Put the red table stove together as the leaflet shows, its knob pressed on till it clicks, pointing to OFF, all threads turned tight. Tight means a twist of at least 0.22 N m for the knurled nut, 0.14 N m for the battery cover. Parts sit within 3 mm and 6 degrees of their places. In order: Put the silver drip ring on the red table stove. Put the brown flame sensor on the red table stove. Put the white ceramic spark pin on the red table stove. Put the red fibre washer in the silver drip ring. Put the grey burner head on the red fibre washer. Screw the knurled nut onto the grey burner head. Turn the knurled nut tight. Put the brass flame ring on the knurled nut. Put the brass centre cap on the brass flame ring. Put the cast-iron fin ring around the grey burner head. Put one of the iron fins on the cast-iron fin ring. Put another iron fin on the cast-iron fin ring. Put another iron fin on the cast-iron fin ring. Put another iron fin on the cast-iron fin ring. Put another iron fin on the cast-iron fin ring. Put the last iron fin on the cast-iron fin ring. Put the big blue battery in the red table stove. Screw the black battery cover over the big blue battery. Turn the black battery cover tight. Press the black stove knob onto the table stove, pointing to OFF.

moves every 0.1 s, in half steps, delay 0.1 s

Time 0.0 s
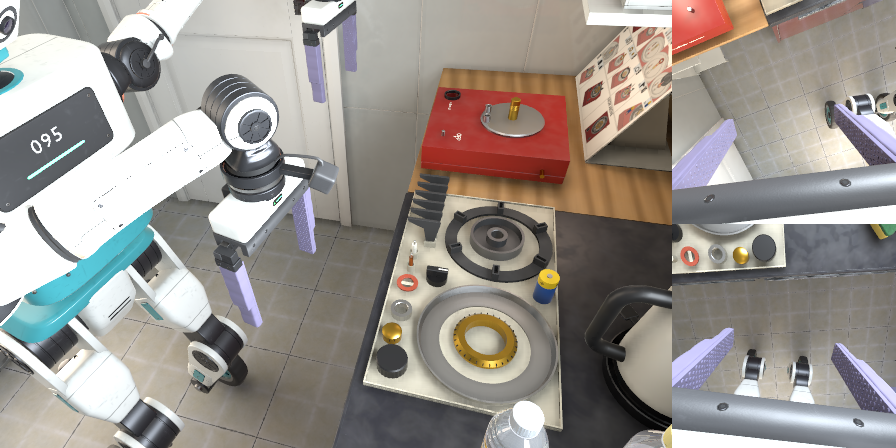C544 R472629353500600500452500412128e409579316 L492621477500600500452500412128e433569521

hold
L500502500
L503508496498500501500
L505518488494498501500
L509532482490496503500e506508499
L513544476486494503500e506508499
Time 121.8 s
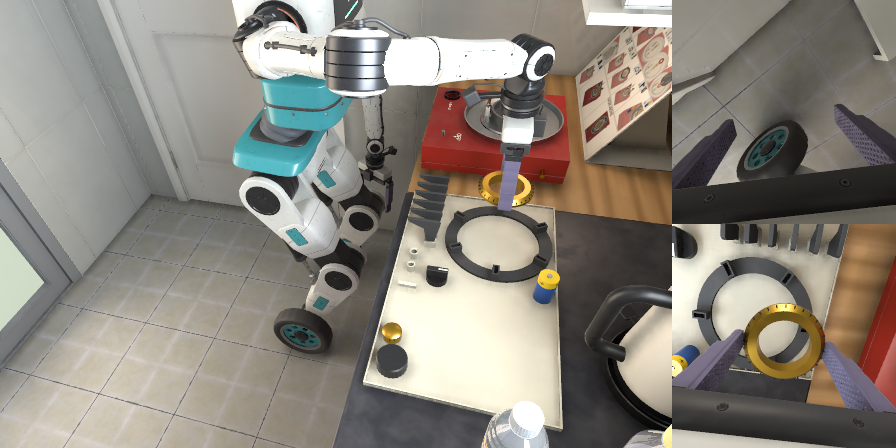C544 R574657434503600499529500596103e507573406 L514810594496600495570499428128e511667597

R531474596e553482554
R532476598e551482560
R534474597e548486563
R532474598e546488567
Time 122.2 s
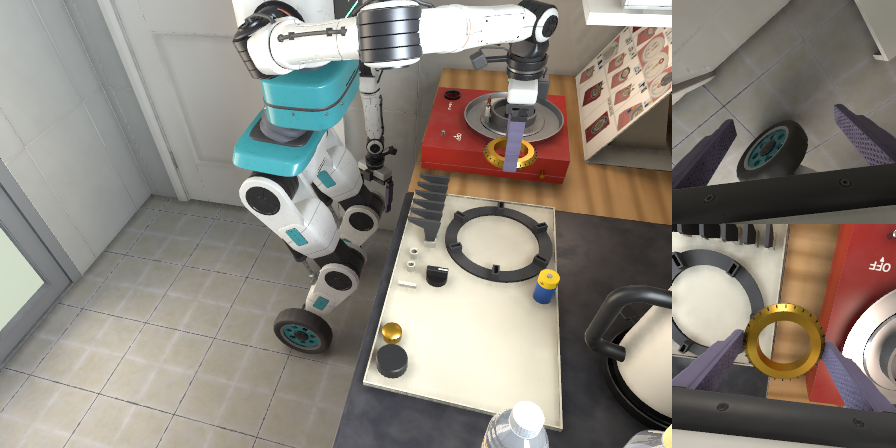C544 R580652453503600499529501596103e516570415 L514810594496600495569499428128e511667597

R531474596
R531474596
R531476596
R531480596
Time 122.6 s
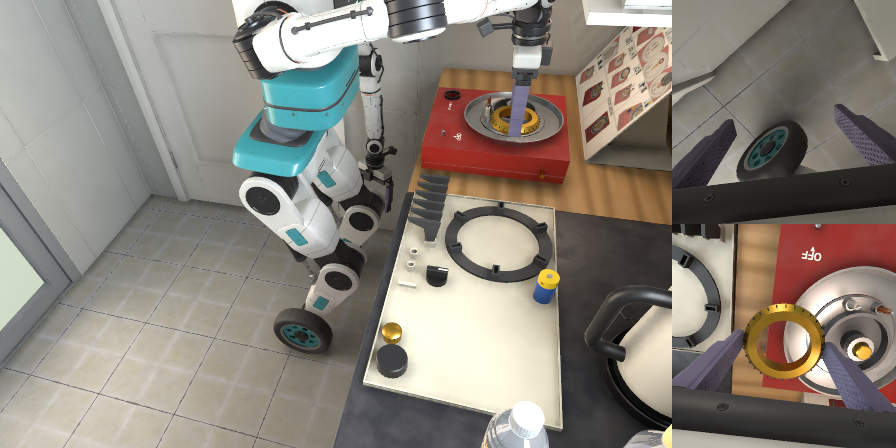C544 R588646478503600499529500596103e528568436 L514810594496600495570499428128e511667597

R530488590
R525506575
R519524557
R511538532
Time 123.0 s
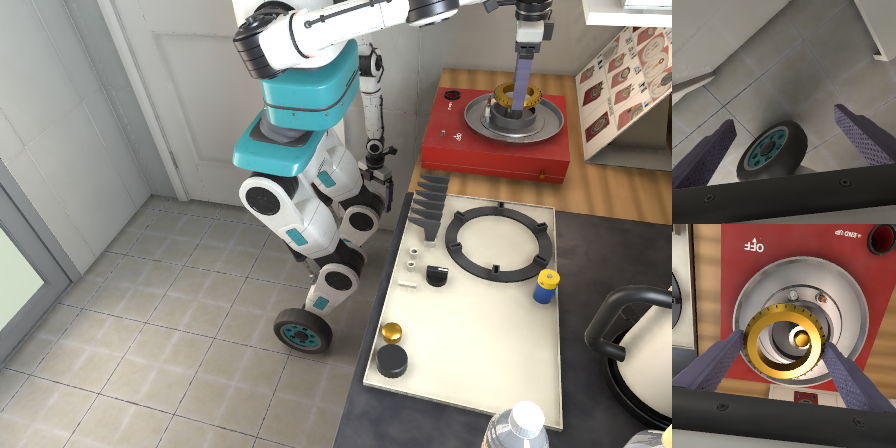C544 R594645494503600499529500596103e533570449 L514810594496600495570499428128e511667597

R505542511
R501526502
hold
R500498500
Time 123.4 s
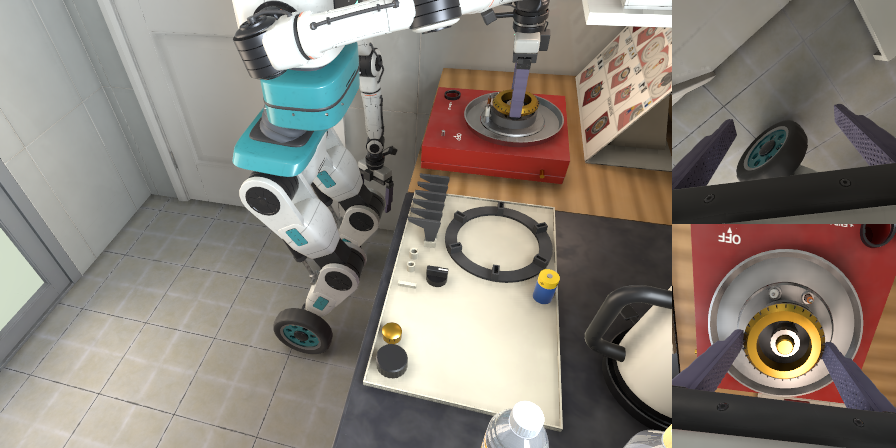C544 R595653499503600499529500596103e535575453 L514810594496600495570499428128e511667597

hold
hold
R500502500
R501506502
R503508501
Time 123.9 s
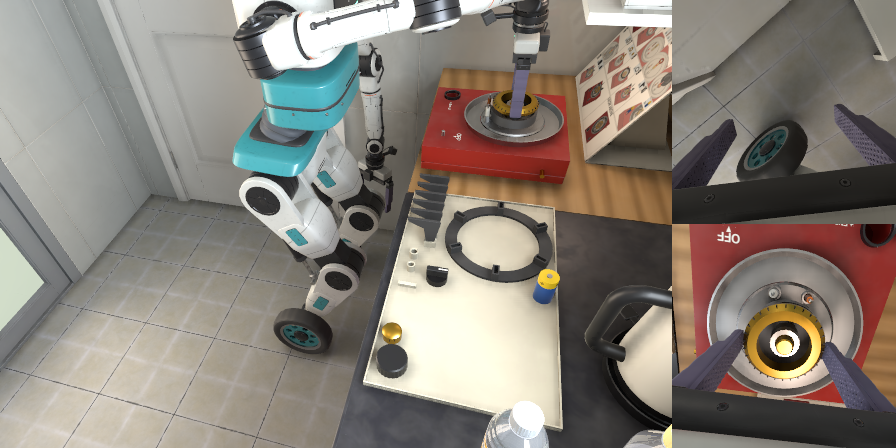C544 R595654499503600499529500596103e535576453 L514810594496600495570499428128e511667597

R500508500
R500510500
R500510500
hold
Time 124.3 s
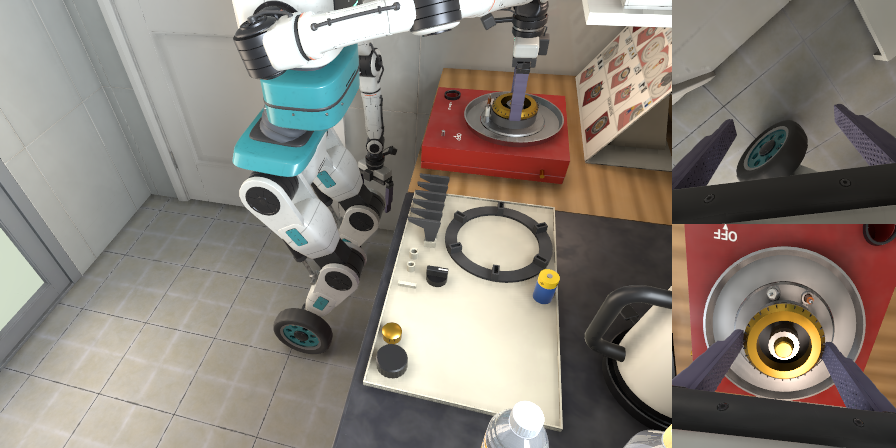C544 R596656499503600499529500596103e535577453 L514810594496600495570499428128e511667597

hold
R500500500500500500510
hold
hold
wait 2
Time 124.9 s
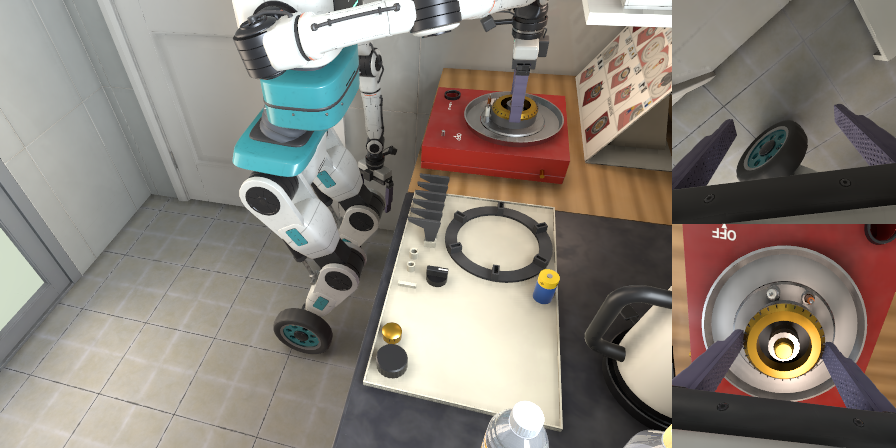C544 R596656499503600499529500596111e536577454 L514810594496600495570499428128e511667597

hold
hold
R500472500
R499448498
R494448492
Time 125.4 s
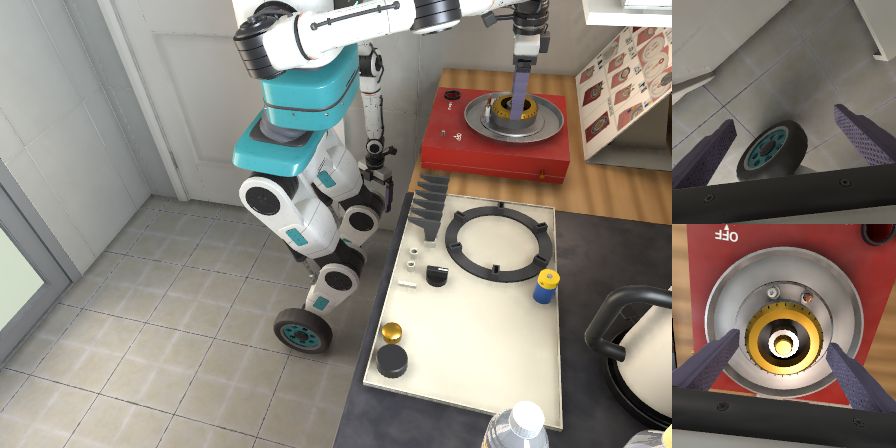C544 R596652499504600499529500596114e535576454 L514810594496600495570499428128e511667597

R486462480500502500460
R472480456500506500460
R459494433500508500460
R449504418501508502460e462474414
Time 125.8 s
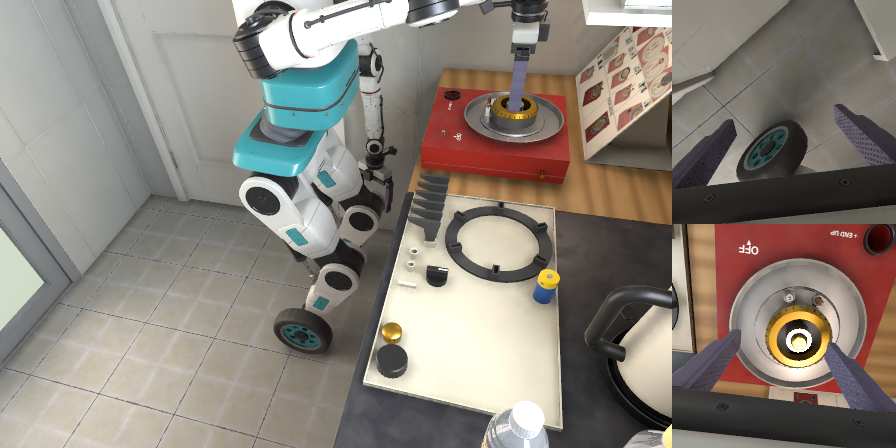C544 R591645492504600499532500595099e532570447 L514810594496600495570499428128e511667597

R444506412501510502460
R441510411499510503471
R442514413499510503500
R444516412499510503500
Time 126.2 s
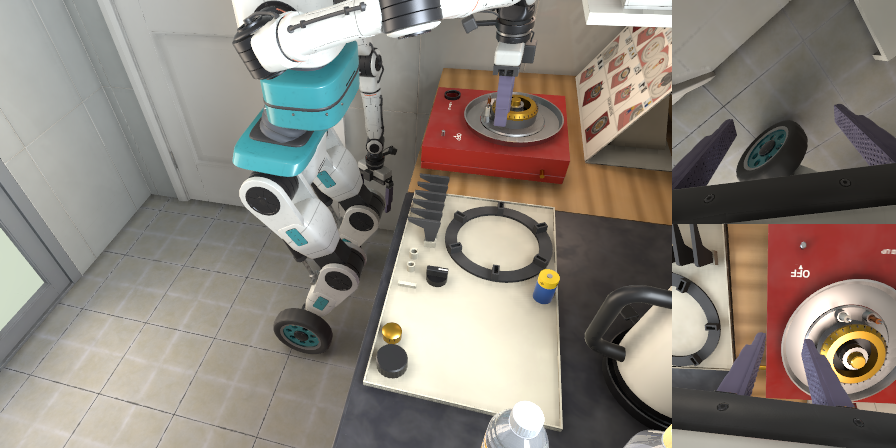C544 R579647472504600499538500592044e522565427 L514810594496600495570499428128e511667597

R444516412499510503500
R443514410498510501500
R444514412500510500500
R444516412501510502500
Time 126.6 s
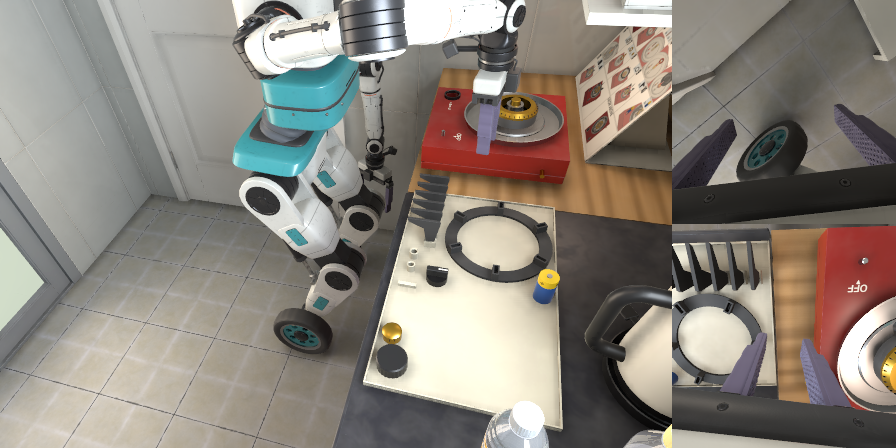C544 R566651453504600498546500589044e509566410 L514810594496600495570499428128e511667597

R444516412499510503500e428510448
R444516412498510501500e424510454
R444514412498510501500
R444516412499510503500
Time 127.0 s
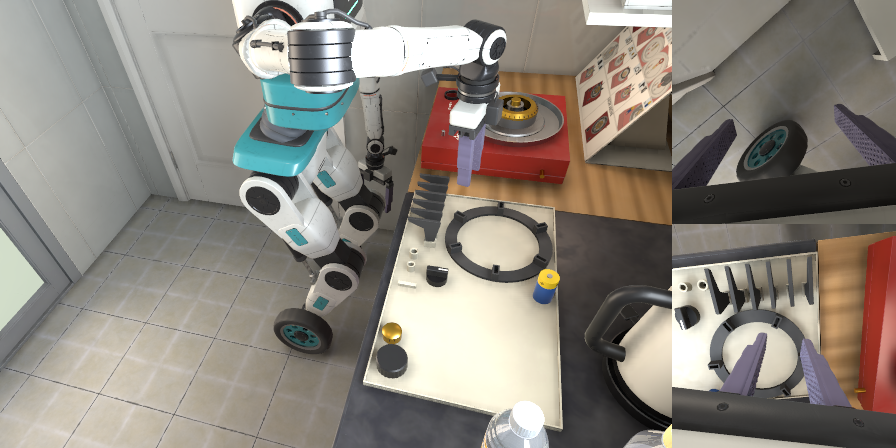C544 R553654433504600498552500585044e491569397 L515810593496600495569499428128e510667597

R442516413499510503500
R444514412498510501500e414548470
R444516412498510501500e415548477
R444516412500510500500e418540487
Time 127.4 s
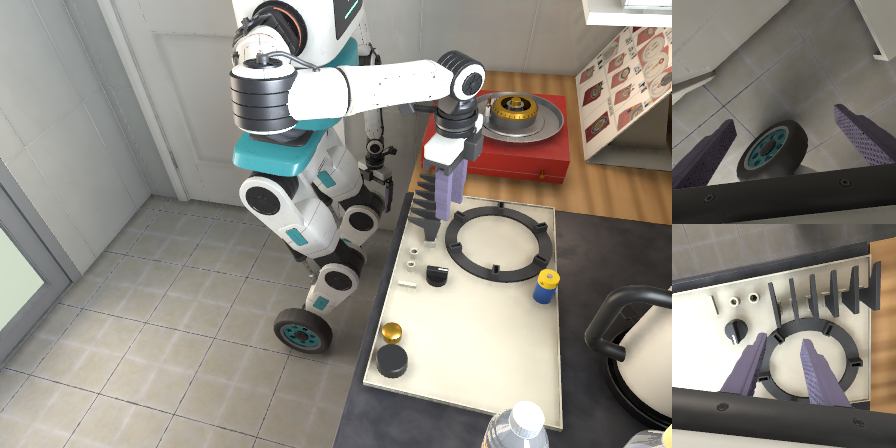C544 R541657413503600498559500581044e472577389 L514810594496600495570499428128e511667597

R444516412500510500500e423542493
R445520414498510501500e430544498
R445526414498510501500
R445530414498510501500
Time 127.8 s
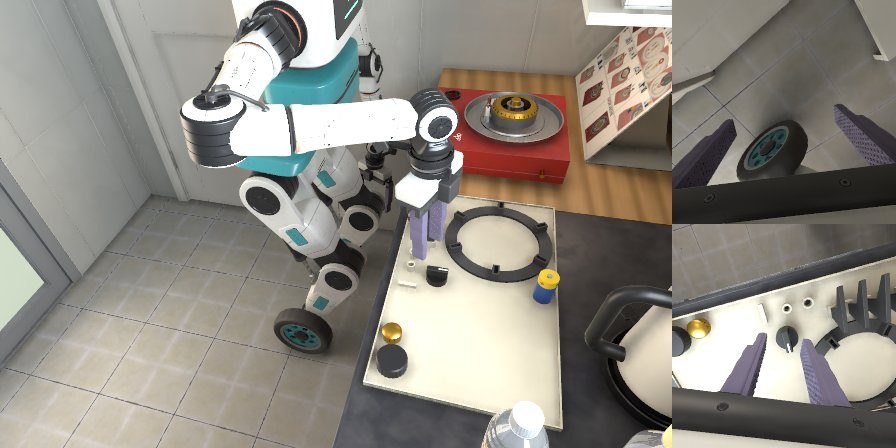C544 R528662393503600498565499576044e454587387 L514810594496600495570499428128e511667597

R445532415498510501500
R446532417498510501500
R449528418498508501500
R458524432498506501500
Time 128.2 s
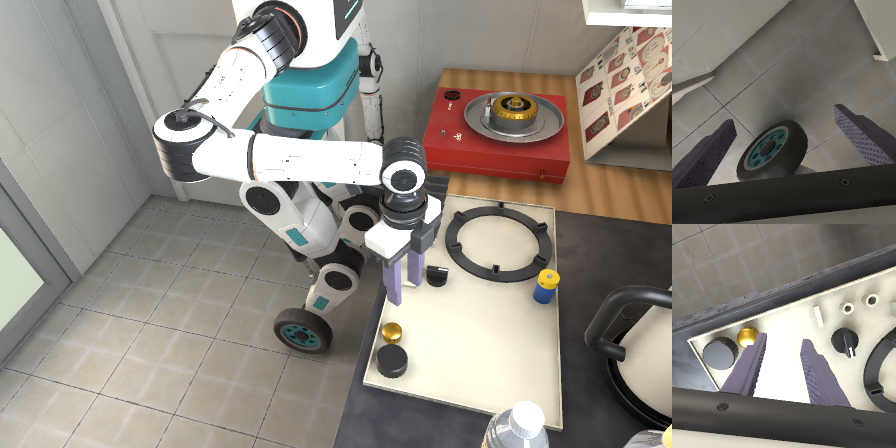C544 R516669374503600498571500571044e442594389 L514810594496600495570499428128e511667597

R470518452500506500500
R484508477
hold
R499500498498500501500
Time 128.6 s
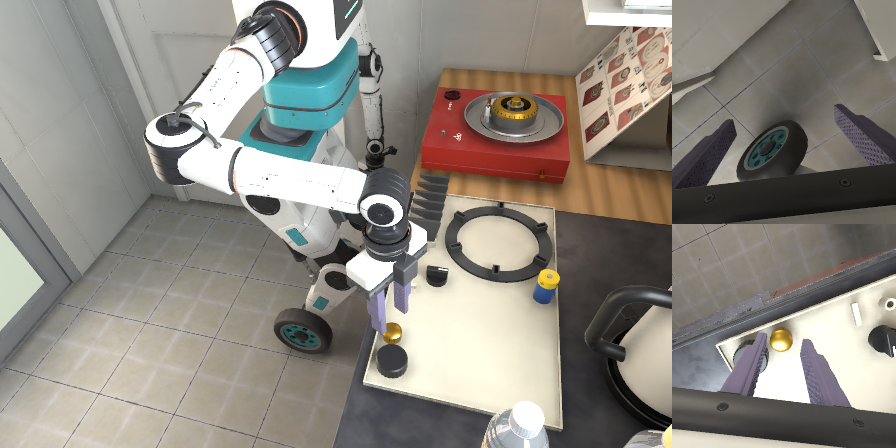C544 R510672366503600498573499569044e438595390 L514810594496600495570499428128e511667597

hold
R502500499500502500500
R504500498500512500500
R504500494500524500500
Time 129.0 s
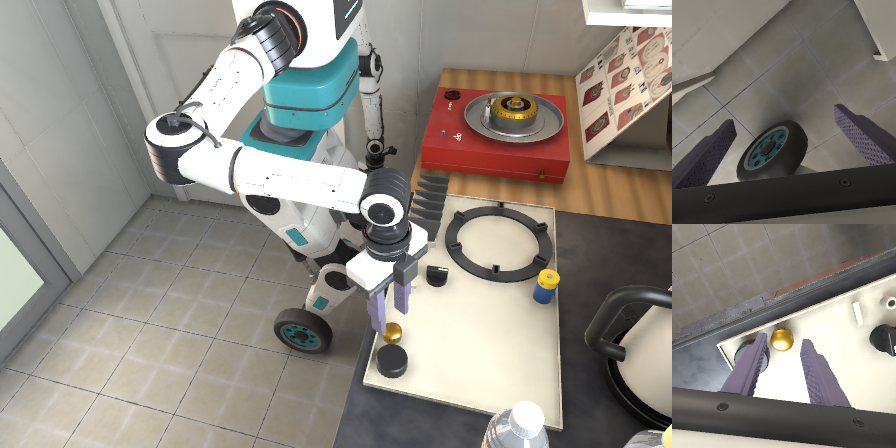C544 R511672365502600498576500566044e438595390 L514810594496600495570499428128e511667597

R503500492500528500500
R501500493500524500500
R503500496498514501500
R502500499
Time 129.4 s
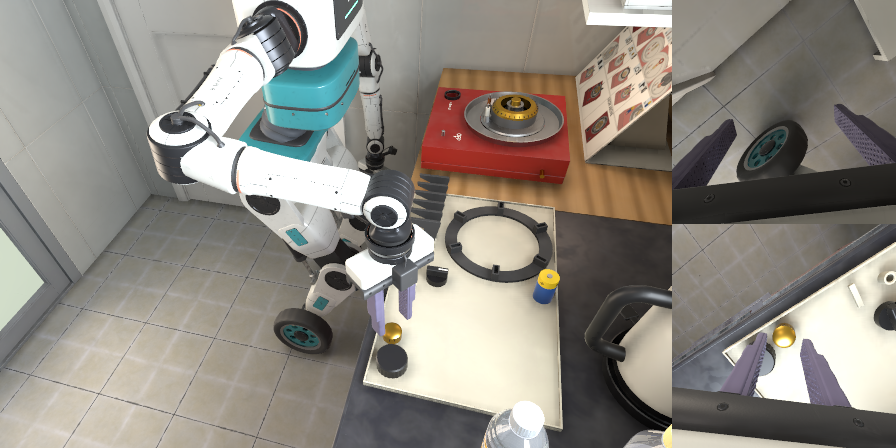C544 R511672364502600497586500552044e439595389 L514810594496600495570499428128e511667597

R500500500500500500500
hold
R500502500
R500520500
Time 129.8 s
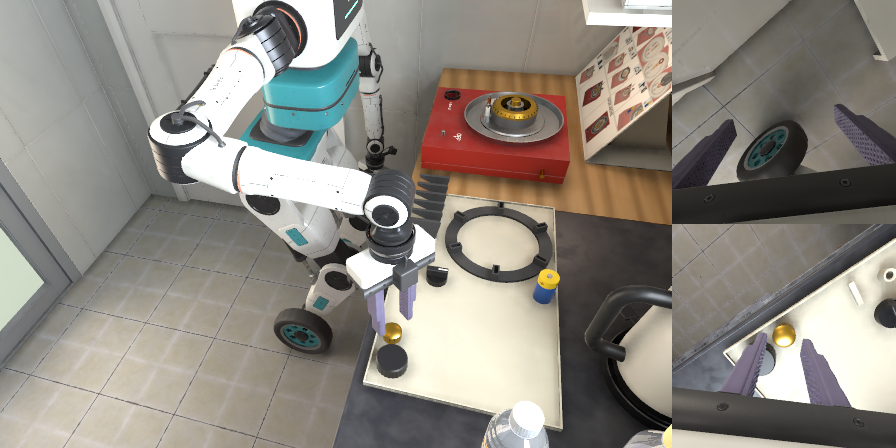C544 R511672364502600497586500552044e439595389 L514810594496600495570499428128e511667597

R498538501
R500540500
R500530500
R500518500
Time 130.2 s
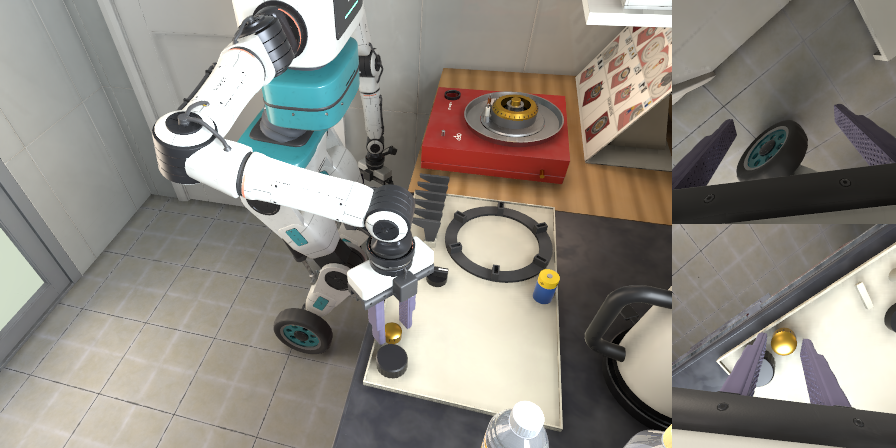C544 R511679364501600497586500552044e441594389 L514810594496600495570499428128e511667597

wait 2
R500498500500500500460
R500498500500500500460
R500500500500500500460
hold
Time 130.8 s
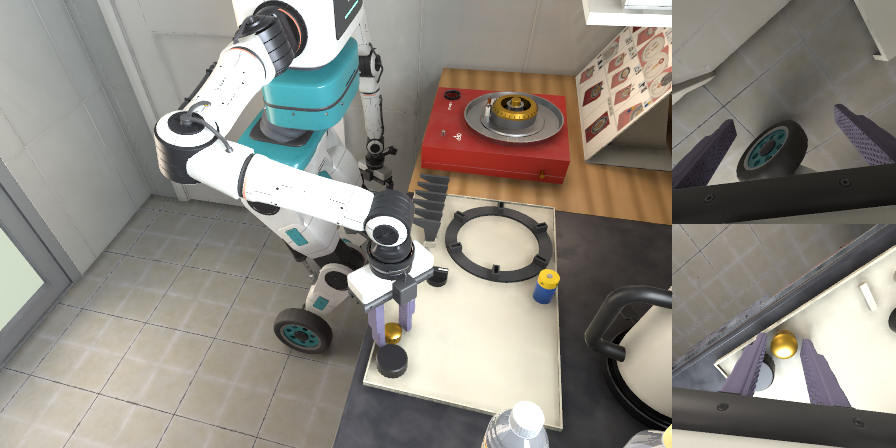C544 R511681364501600497586500552044e441594389 L514810594496600495570499428128e511667597

R500500500500500500490
R500500500500500500490
R500500500500500500490
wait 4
R500478500
R503454505500498500500
